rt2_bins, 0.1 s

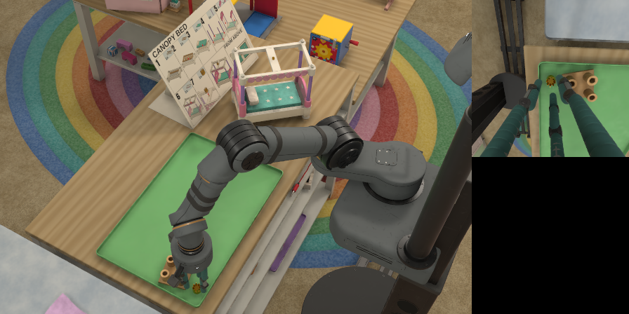R 416 384 54, -1 0 -100, 70 71 0, 38. Base. Camera -39 952 1496, 31 -54 -78, -87 -49 -1

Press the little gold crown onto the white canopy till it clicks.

0 128 128 123 128 128 128 179 128 128 128
